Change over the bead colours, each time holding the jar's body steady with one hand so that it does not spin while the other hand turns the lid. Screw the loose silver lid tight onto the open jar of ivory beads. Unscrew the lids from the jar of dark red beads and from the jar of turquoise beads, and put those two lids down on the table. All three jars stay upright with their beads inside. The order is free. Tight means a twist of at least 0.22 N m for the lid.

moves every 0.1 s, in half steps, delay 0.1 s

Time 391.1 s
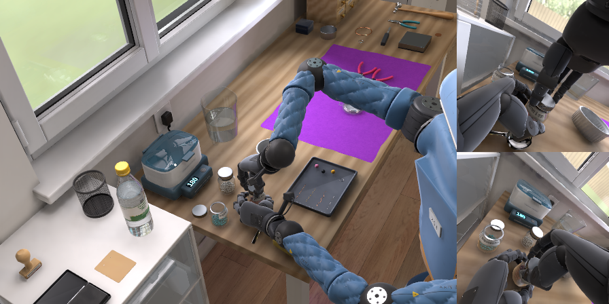C542 R491756497499600500440499580026t519525623i525563624m506573624r486565621e540698547 L493767498512544589599500487044t517484624i526425625m506423624r486457557e555734389

hold
hold
R508506500500498498500
Rt503551471i498472486
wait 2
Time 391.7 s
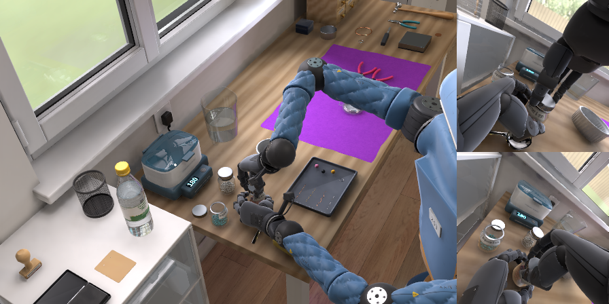C542 R491756497499600500439499579026t519525623i525563624m506573624r486566621e540698548 L493766498512544589599501487044t517484624i526425624m506424624r486457557e555734389

R506502499500500498500t500529490i499485495m500488497r500496499
R506498499500502498500t500499500i500499500m500499500r500499500
R506496499i500501500m500501500r500501500
R506494497t500499500i500501500m500501500r500502500
Rt499499499i500500499m500501499r500503500
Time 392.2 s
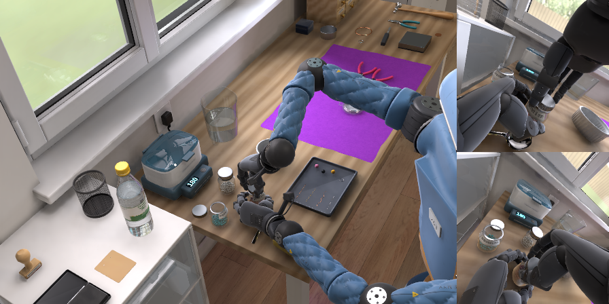C542 R491755497499600500440499580031t520522623i525565625m506575625r486566621e540698547 L493767498512544589599500487044t517484624i526425624m506424624r486457557e555734389

R504494499i500501499m500502499r500503500
R506494501t498492500i501510500m500508500r499510500
R509496502t498488500i501515500m500512500r499511500
R509498504t498491500i501515499m500507500
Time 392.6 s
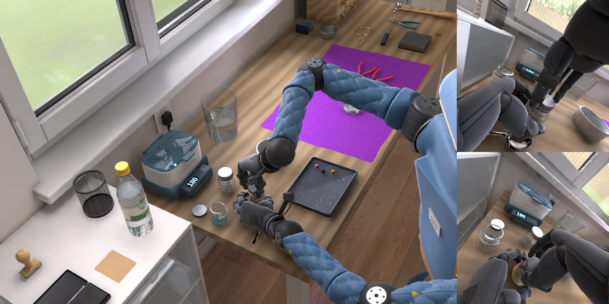C542 R492755498500600500440500580043t519518623i526573625m506581625r485574621e541698548 L493766498512544589599500486044t517484624i526424625m506423624r486457557e555734389

R507498505t499497501i501506500m500501500
Rt499501500i500499500m500496500
Rt499502500m500495500
Rm500496500
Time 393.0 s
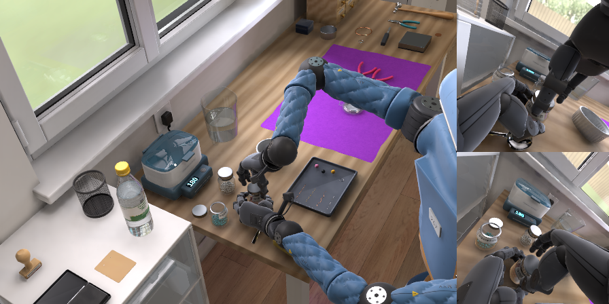C542 R492755498500600500440500580055t517512623i527582624m506584625r484580621e541698549 L493766498512544589599500486044t517484624i526424625m506423624r486457557e555734389

Rm500497500
Rr501492500
Rr501487502 Lt507444472
Rr501486501
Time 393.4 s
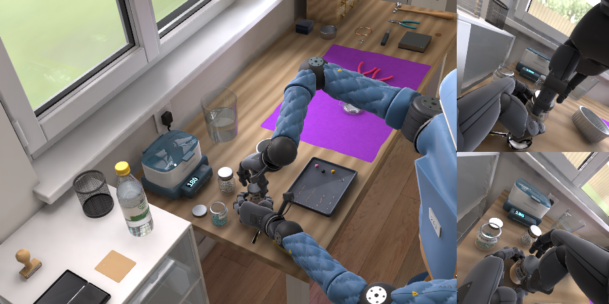C542 R492755498500600500440500580050t517513623i527580624m506580625r485578621e541698549 L493766498512544589599500486044t517484624i526424625m506423624r486457557e555734389

Rr501485499
Rr501485497
hold
hold
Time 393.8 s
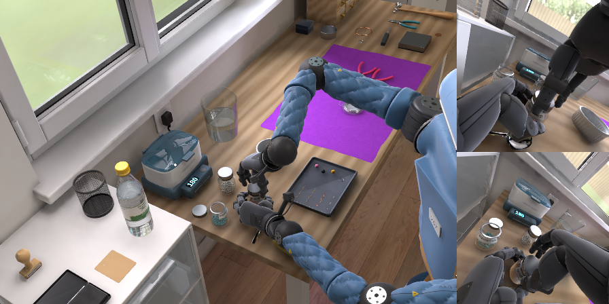C542 R492755498500600500440500580050t517513623i527580624m506580625r486559621e541698549 L493766498512544589599500486044t517484624i526424625m506423624r486457557e555734389

hold
Rr500499500
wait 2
Rt502516500i499485500m500486500
Rt505532498i498483499m500482498
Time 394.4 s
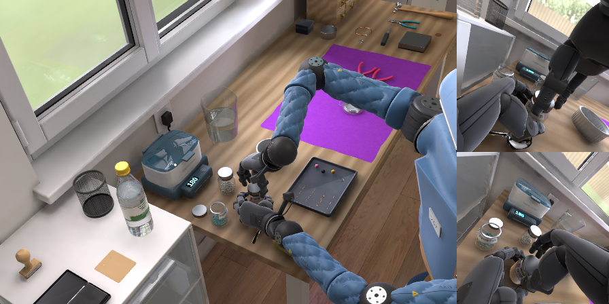C542 R492755498500600500440500580043t517516623i526577625m506577625r487553620e541698549 L493766498512544589599500486044t517484624i526424625m506423624r486457557e555734389

Rt505532497i498483498m500482496
Rt506534494i498481496m500480493
R502498500t507542489r500499499
Rt507547484m500480493
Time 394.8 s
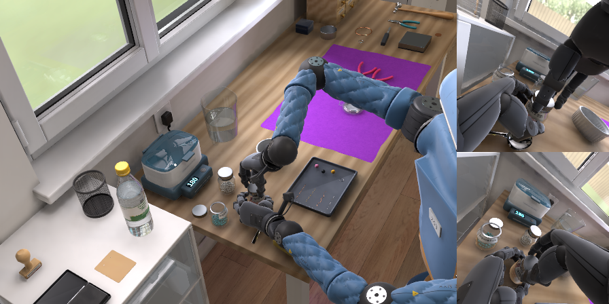C542 R493755498500600500440500580034t519520626i526571625m506572625r487553620e541698549 L493766497512544589599500486044t516483624i526424625m506423624r486457557e555734389

Rt506548484
Ri498481495
Rt505546484r500500501
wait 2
Rt497538487i499486499m500485499r500500499
Rt493540485
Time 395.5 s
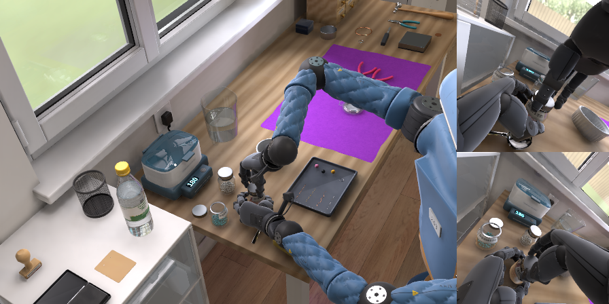C542 R493755498500600500440500580034t521522627i526571626m506573626r487553620e541698549 L493766498513544589599500486044t516483624i526424625m506423625r486457557e555733389

Rt491540485m500483498r500499498
Rt493540485r500497498
Rt497539486m500480496r500494498
Rt502538486i498484498r501492498
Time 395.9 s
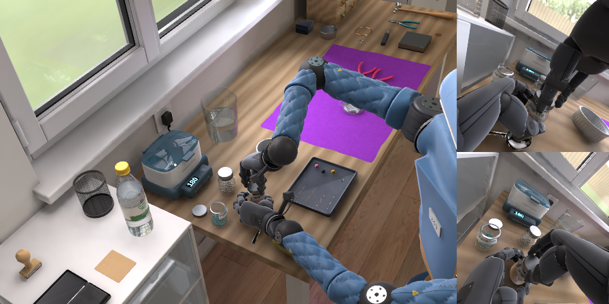C542 R492755498499600500440499580034t511524625i526574628m506576630r487556619e541698549 L493766498512544589599500487043t518483624i526424625m506423624r486457557e555734389

Rt508537487i498485498m500480496r501489497
hold
hold
Rt508518496i499492499m500490498r500505502
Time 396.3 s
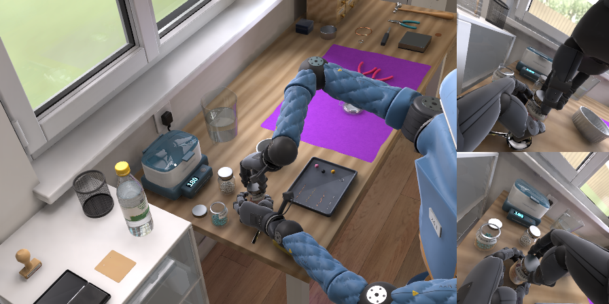C542 R493755498499600501440499580033t506525624i526574628m506575630r487546617e541698548 L493766498512544589599499487043t518483624i526424625m506423624r486457557e555734389

Rt499500500i500499500m500500499r500504501
Rt498500500i500501500m500501500r500504501 Lt505445472m500528490
Rt498500500i500502500m500502500r500503500
Rt499500500i500503500m500503500r500504501
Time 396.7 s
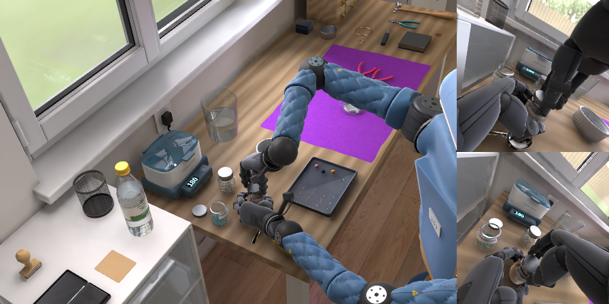C542 R493755498499600500440499580037t506522625i526575628m506576630r487549618e541698549 L493766498512544589599500486043t517483624i526424625m506423624r486457557e555733389

Rt500500499i500503499m500503499r500504501
Rt505498499i500503498m500502498r499512501
Rt510495498i500502497m500502496r498519502
Rt512491498i501505498m500505496r498522502
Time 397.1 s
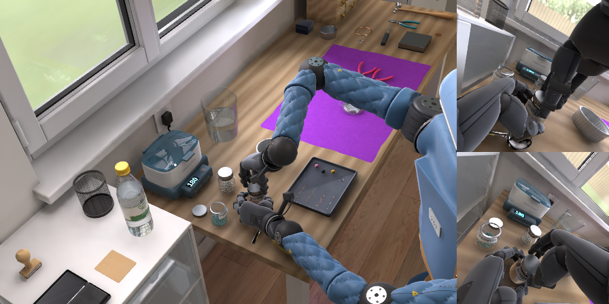C542 R493755498500600500440500580043t508519624i526578627m506579628r486558619e541698549 L493766498512544589599500486044t516483623i526424625m506423625r486457557e555734389

Rt511492498i500503499m500502497r499516502
Rt505496500i500501500m500500499r499510501
Rt500501501i500498500m500498500
Rt497502502
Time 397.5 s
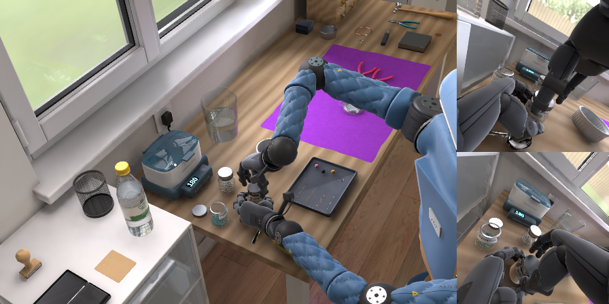C542 R492755498500600500440500580053t519511622i527581625m506581625r485577621e541698549 L493766498512544589599500486044t515483623i526424625m506423625r486457557e555734389

Rt498502501m500499500
R504496499498500502500
R506496501495500507500e505498505
R506496501492500510500
